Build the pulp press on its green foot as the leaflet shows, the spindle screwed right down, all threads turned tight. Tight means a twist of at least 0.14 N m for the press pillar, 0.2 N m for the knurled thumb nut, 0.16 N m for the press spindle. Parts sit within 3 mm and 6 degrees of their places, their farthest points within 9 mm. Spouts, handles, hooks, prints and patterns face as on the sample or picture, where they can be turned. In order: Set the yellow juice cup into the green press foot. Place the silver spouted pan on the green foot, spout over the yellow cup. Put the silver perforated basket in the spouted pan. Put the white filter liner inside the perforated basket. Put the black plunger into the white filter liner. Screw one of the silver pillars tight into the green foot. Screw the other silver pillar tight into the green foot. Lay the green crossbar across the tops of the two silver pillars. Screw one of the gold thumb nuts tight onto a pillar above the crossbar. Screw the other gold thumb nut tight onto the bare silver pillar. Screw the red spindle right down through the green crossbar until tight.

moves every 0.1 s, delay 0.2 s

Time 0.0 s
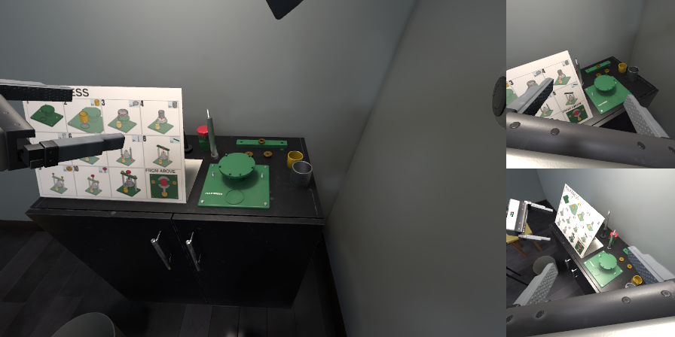C541 R512499316435555553550478584110e588522315 L446534322544539581577530444110e382563244 E488542

hold
R500498500 L500498500
R500492500e500492500 L500492500e500492500
R500484500e500484500 L500484500e500483499
R500477500e500477500 L500477500e500477500
R500473500e499474500 L500473500e500475503
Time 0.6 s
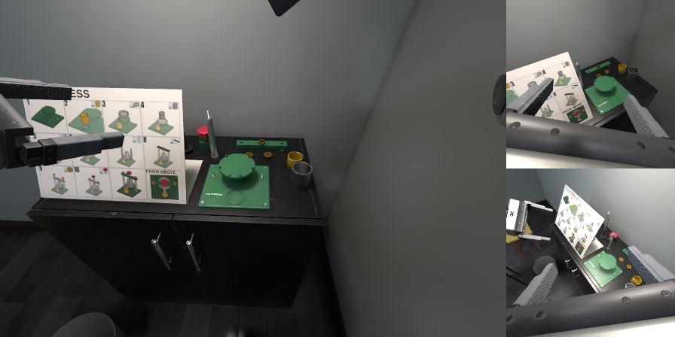C541 R512499316435555553550478584110e588523315 L446534322544539581577530444110e382564244 E488542

R500474500e499474500 L500474500e500476503
R500477500e499477500 L500477500e500477501
R500479500e500479500 L500479500e500479500
R500479500e500479500 L500479500e500479500
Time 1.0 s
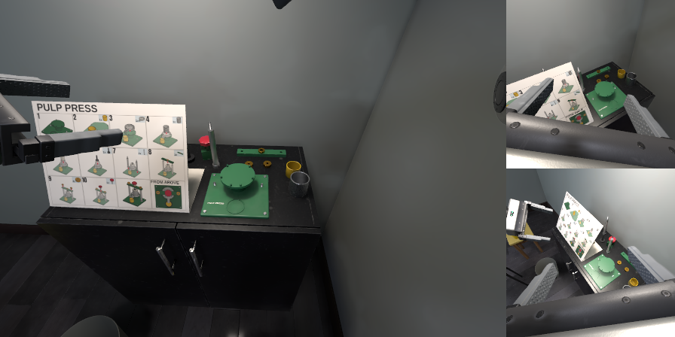C541 R512497317435555553550478584110e587522315 L446533322544539581577530444110e382563245 E488542

R500479500e500479500 L500479500e500479500
R500481500e500480500 L500481500e500480499
R500486500e502485500 L500486500e500483495
R500493500e502492500 Le500491495
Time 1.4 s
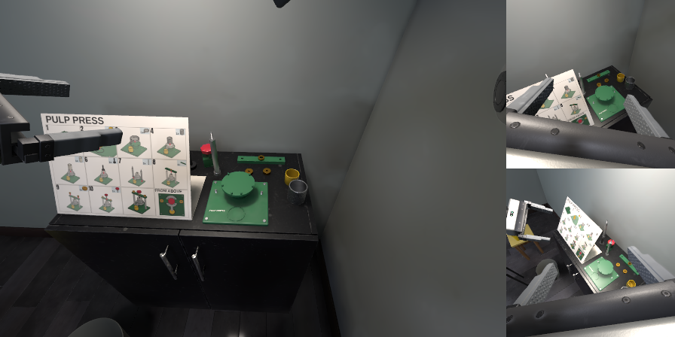C541 R512497317435555553550478584110e587522315 L446533322544539581577530444110e382563245 E488542

hold
L500500500
hold
hold
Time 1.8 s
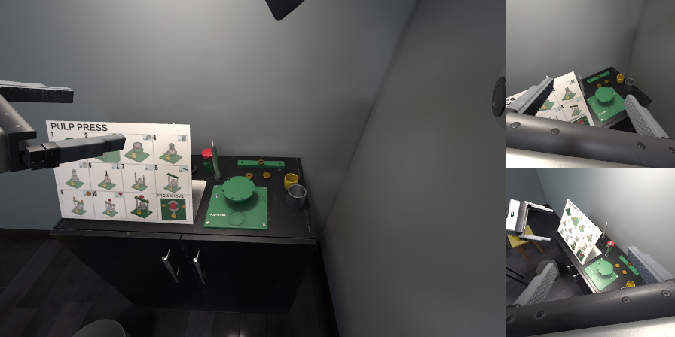C541 R512499317435555553550478584110e588522315 L446535322544539581577530444110e382563243 E488542

hold
R500500500 B500500503
B500500509
B500500517
B500500524
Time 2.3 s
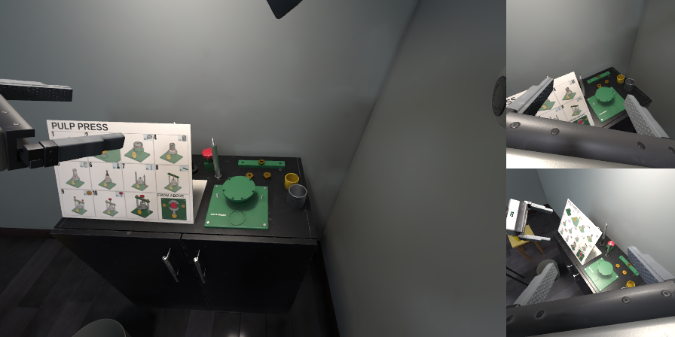C541 R512499316435555553550478584110e588522315 L446534322544539581577530444110e382563244 E488542

R499500500 L499500500 B500500531
B500500538
B500500544
B500500550
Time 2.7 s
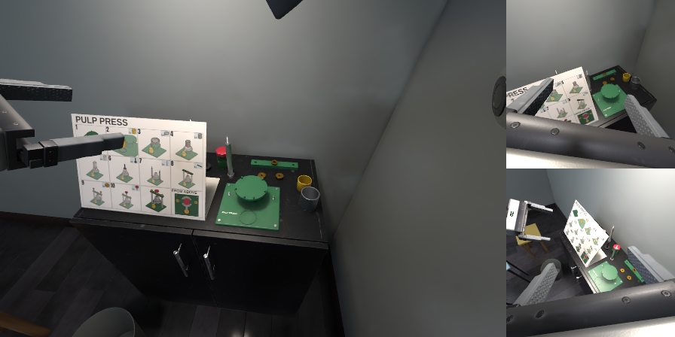C541 R512499317435555553550478584110e588522315 L445534322544539581577530444110e382563243 E488542

B500500556
L499500499 B500500562
R499500500 B500500567
B500500571
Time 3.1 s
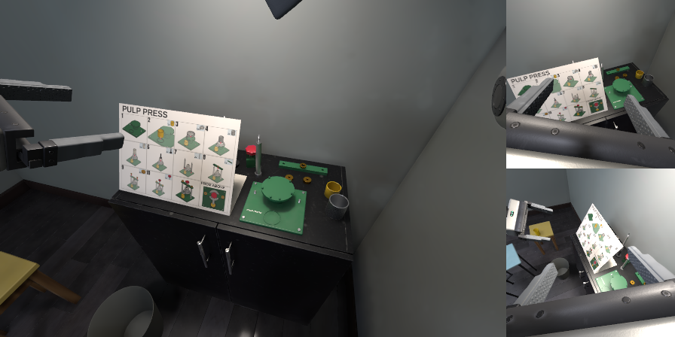C541 R512499317435555553550478584110e588522315 L445534322544539581577530444110e382563243 E488542

B500500574
B500500578
B500500581
B500500583
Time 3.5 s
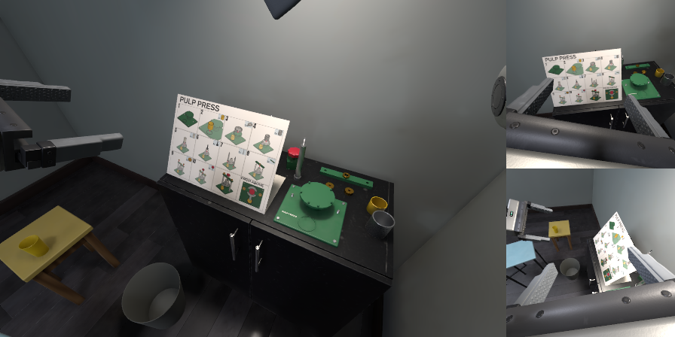C541 R512499317435555553550478584110e587522315 L445534322544539581577530444110e382563243 E488542

B500500584
B500500585
B500500585
B500500585
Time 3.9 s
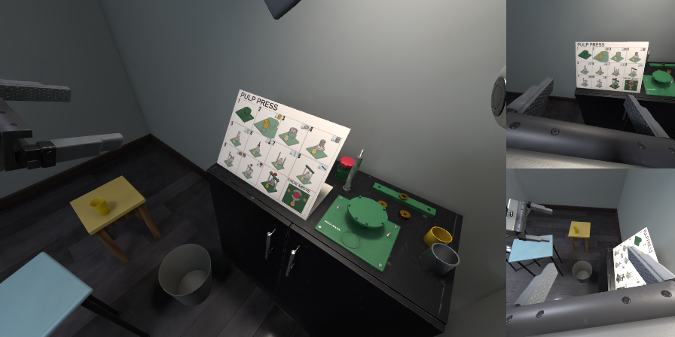C541 R512499317435555553550478584110e590522312 L445534322544539581577530444110e382563247 E488542

B500500584
B500500582
B500500580
B500500577
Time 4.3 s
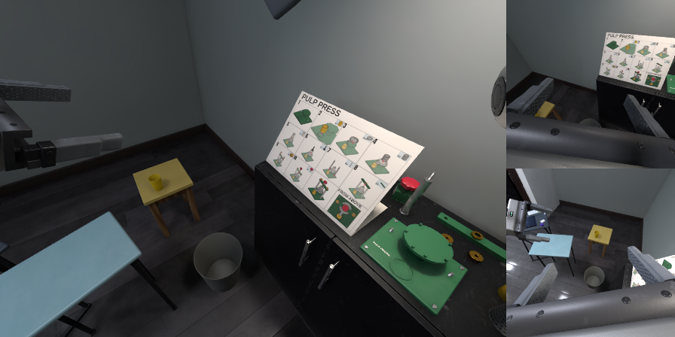C541 R512499317435555553550478584110e590522312 L445534322544539581577530444110e382563247 E488542

B500500574
B500500570
B500500565
B500500560
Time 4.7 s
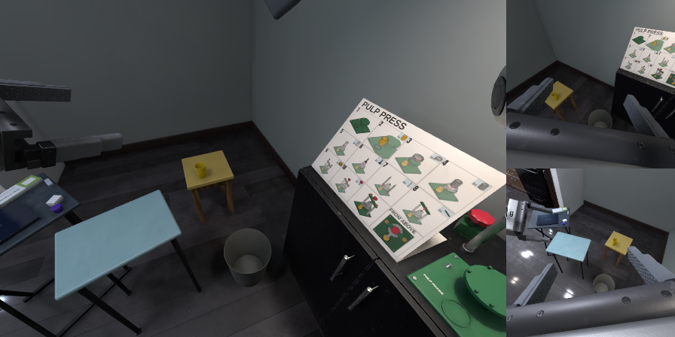C541 R512499317435555553550478584110e590522313 L445534322544539581577530444110e382563246 E488542

B500500554
B500500549
B500500543
L501500501 B500500536
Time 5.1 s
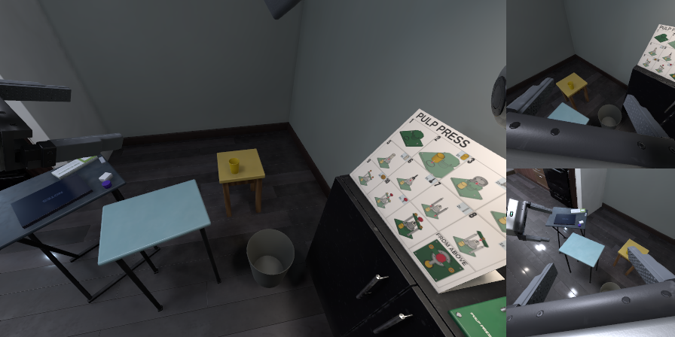C541 R512499317435555553550478584110e588522315 L445534322544539581577530444110e382563243 E488542

R501500500 B500500529
B500500522
B500500515
R501500500 L501500500 B500500507
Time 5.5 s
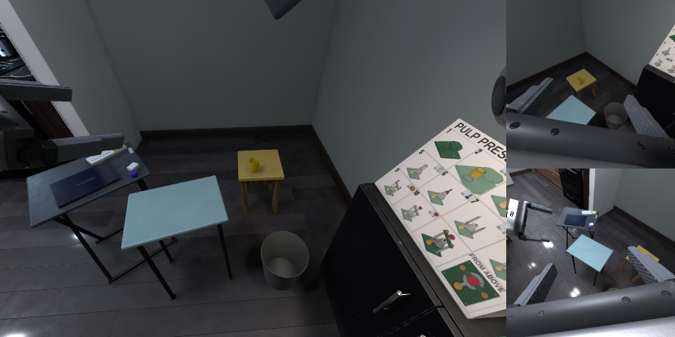C541 R512499317435555553550478584110e588522314 L445534322544539581577530444110e382563244 E488542

B501500500
B503500492
R500500500 B505500484
B508500476
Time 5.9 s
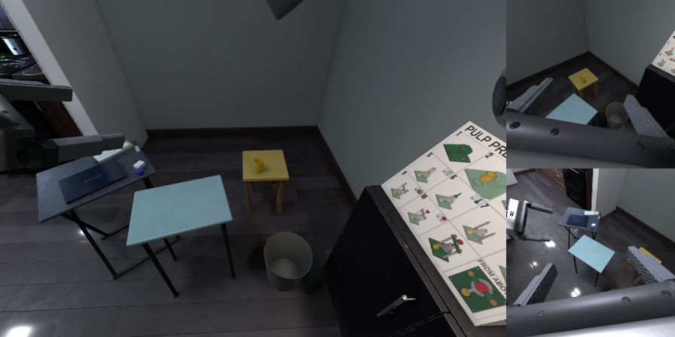C541 R512499317435555553550478584110e588522315 L446534322544539581577530444110e382563243 E488542

B511500468
L501500501 B514499461
R501500501 B516499454
B518499448
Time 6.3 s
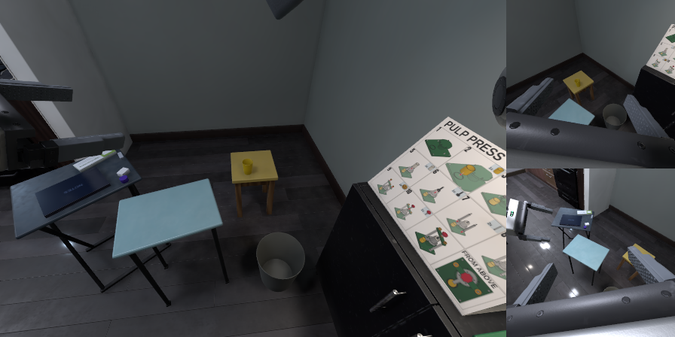C541 R512499316435555553550478584110e588522315 L446534322544539581577530444110e382563244 E488542

B520499442
B522499436
B523499431
B525498426
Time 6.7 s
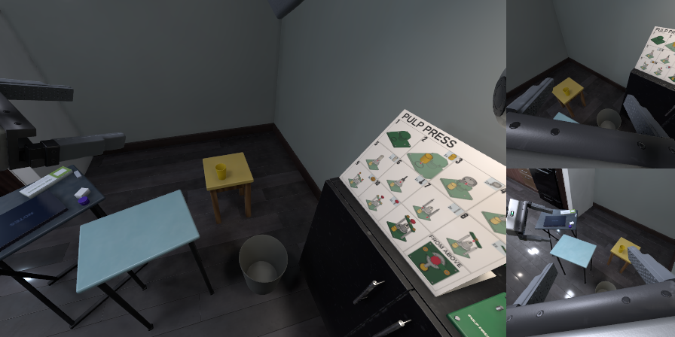C541 R513499316435555553550477584110e588522315 L446534323544539581577530444110e382563244 E488542

L501500500 B526498423
R501500500 B527498420
B528498418
B529498416
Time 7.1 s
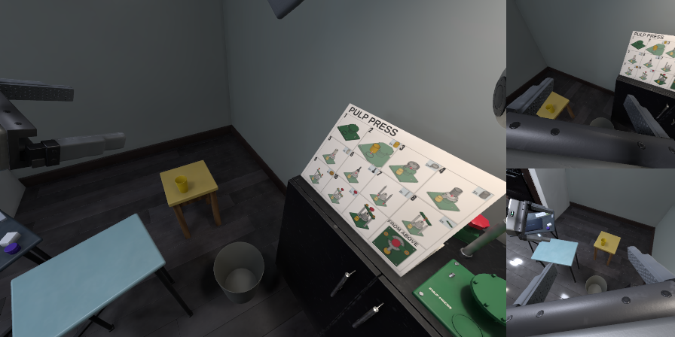C541 R513499316435555553550478584110e588522315 L446534323544539581577530444110e382563244 E488542

B529498416
B529497416
B528497416
B528498418
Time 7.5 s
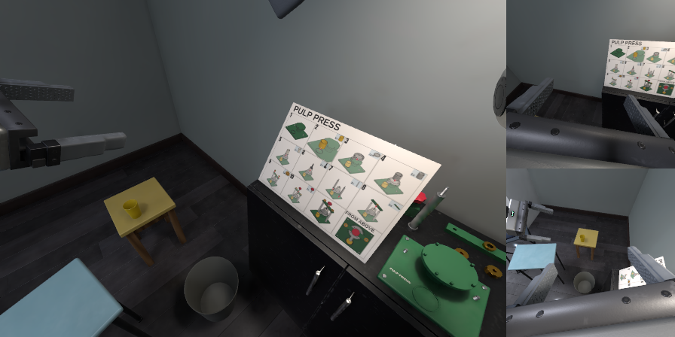C541 R513499316435555553550478584110e586522316 L446534323544539581577530444110e382563239 E488542

B527498421
B526498424
B525498427
B523499431
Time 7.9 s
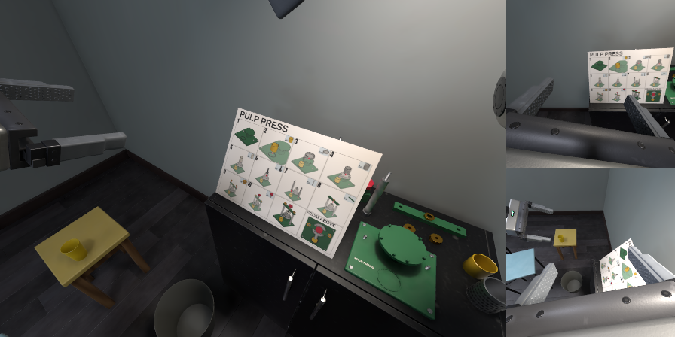C541 R513499316435555553550478584110e586522316 L446534323544539581577530444110e382563239 E488542

B521499437
B520499443
B518499449
B515500455
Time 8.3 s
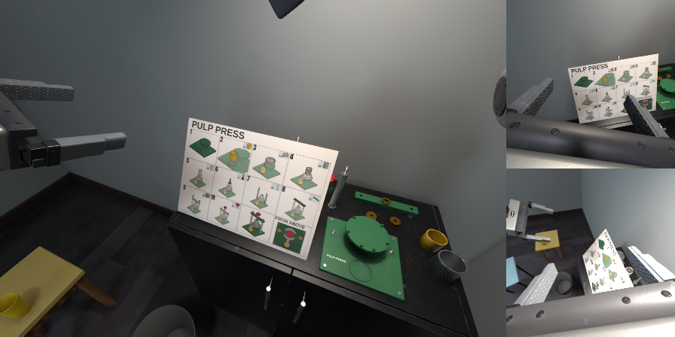C541 R513499316435555553550478584110e588522315 L446534323544539581577530444110e382563244 E488542

L499500499 B512500462
R499500499 B510500470
R499500500 B508499478
B505500485
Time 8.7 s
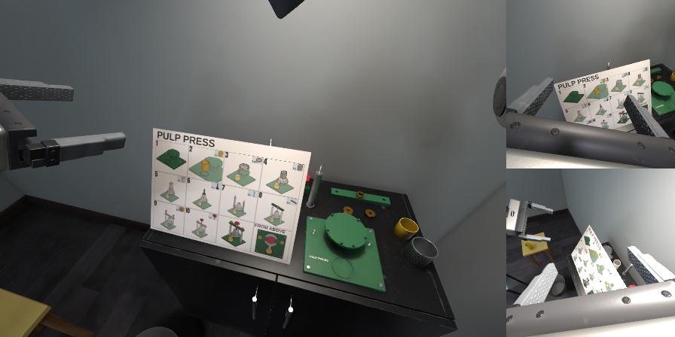C541 R513499316435555553550478584110e587522315 L446534323544539581577530444110e382563242 E488542

L499500499 B502500493
hold
hold
hold
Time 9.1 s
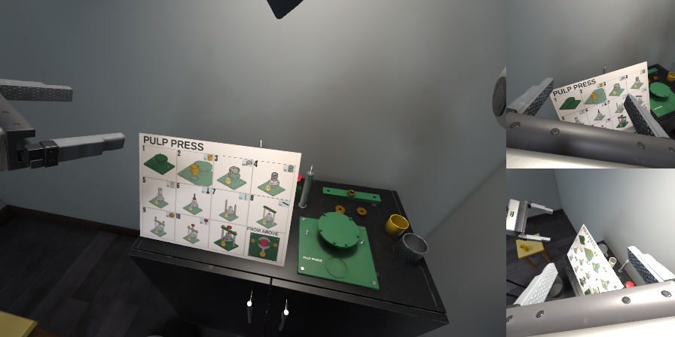C541 R512499317435555553550478584110e588522315 L445534322544539581577530444110e382563244 E488542

hold
hold
R513498503499503500460e517496490
R527496508498506499460e535493479
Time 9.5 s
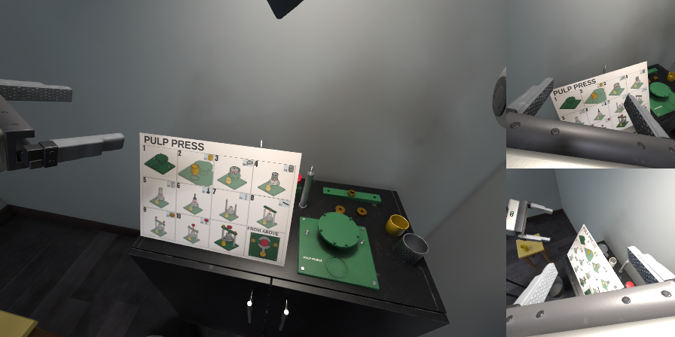C541 R512499317435555553550478584110e588522315 L445534322544539581577530444110e382563243 E488542

R542494511498509499460e546491467
R550494513497511498486e544495465
R554495514496512498500e539499464
R555497515496512499500e533503465
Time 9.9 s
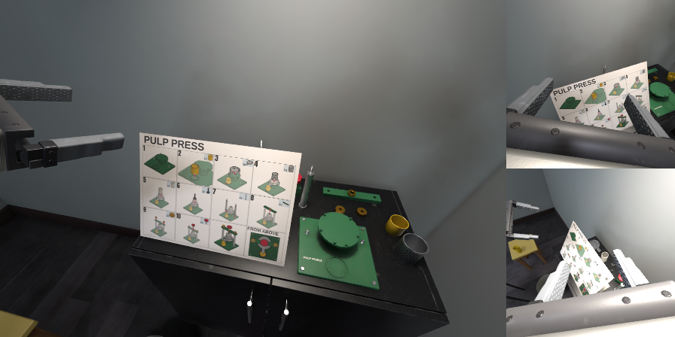C541 R523497319440557557556479580069e600520307 L445534322544539581577530444110e382563243 E488542

R556498515497513499500e528507468
R556499515496513499500e521505472
R555501515496513499500e516507477
R555503515496513499500e515507476
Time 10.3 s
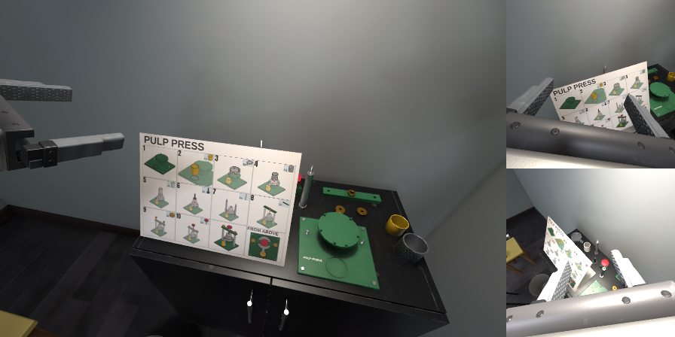C541 R546496326452561563569482570064e615521292 L445534322544539581577530444110e382563243 E488542

R555508514496513499500
R553515513496512499500
R546527512496512499500
R538538510497513500500
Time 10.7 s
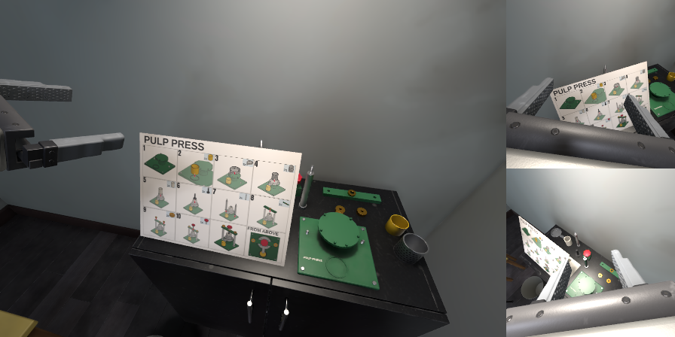C541 R573498333467566567582485555064e622524281 L445534322544539581577530444110e382563243 E488542

R528546507497513500500
R520551504496512500500
R513554503496512500500
R510555502496512500500
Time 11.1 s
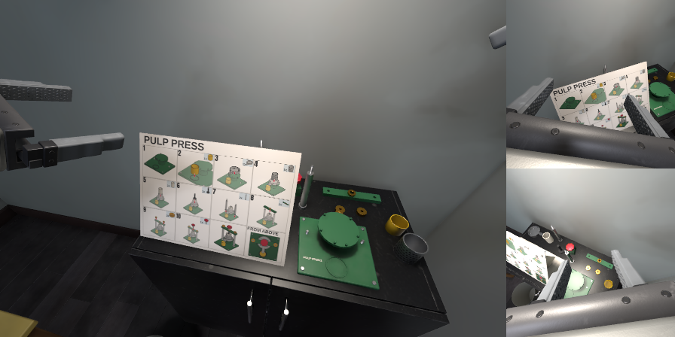C541 R588515337479570569591488540064e629527259 L445534322544539581577530444110e382563243 E488542

R509555501496512501500
R510555501496512501500
R510555501496512501500e498496487
R509555501496512501500e499497494
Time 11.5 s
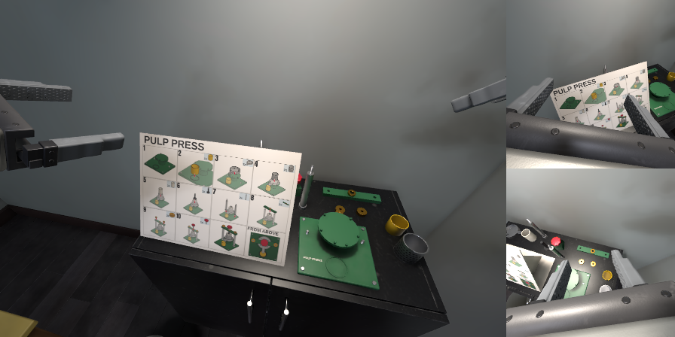C541 R592539337491574567597490523064e629524242 L445534322544539581577530444110e382563243 E488542

R509555502497512502500e500498498
R509555501497512502500
R509555501496512502500
R509555501496512502500
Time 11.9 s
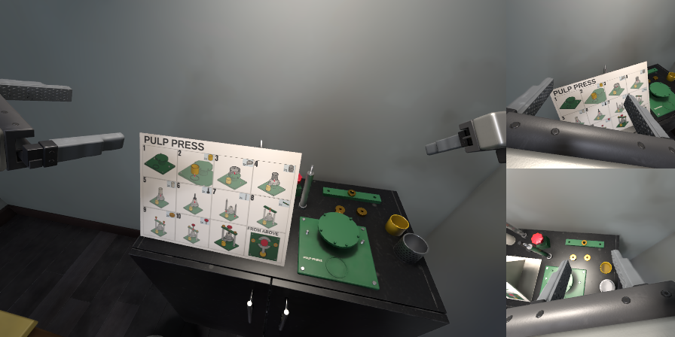C541 R596563338501577564600493506064e629523239 L445534322544539581577530444110e382563243 E488542

R509555501497512502500
R509554501497512502500
R509553501497512502500
R509552501497512502500
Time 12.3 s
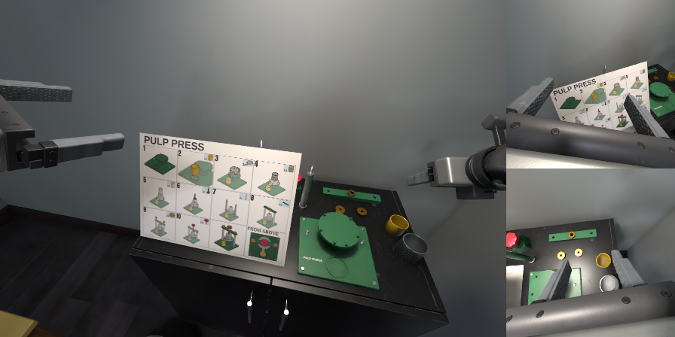C541 R600587338509580559599496489064e629523244 L445535322544539581577530444110e382563243 E488542

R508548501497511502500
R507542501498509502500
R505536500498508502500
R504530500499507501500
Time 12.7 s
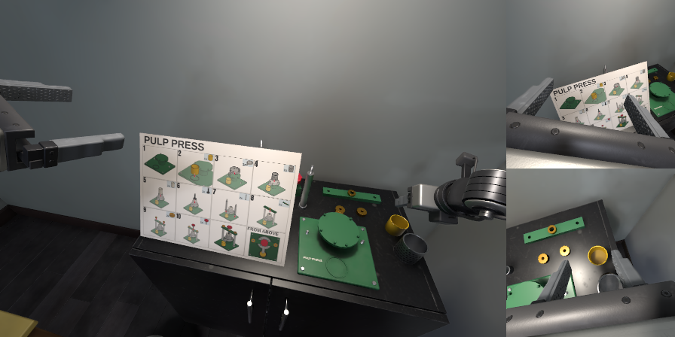C541 R604608339516583553596498473064e629527256 L445534322544539581577530444110e382563243 E488542

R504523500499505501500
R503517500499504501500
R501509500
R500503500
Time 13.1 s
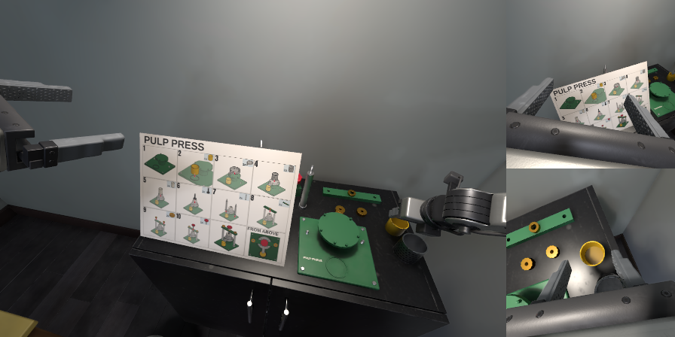C541 R605619339519584550594500465064e628531263 L445535322544539581577530444110e382563243 E488542

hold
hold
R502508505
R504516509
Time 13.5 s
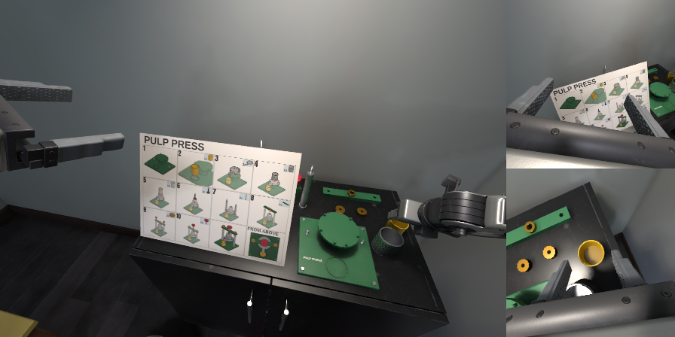C541 R606622339519585549593500463064e628532265 L445534322544539581577530444110e382563243 E488542

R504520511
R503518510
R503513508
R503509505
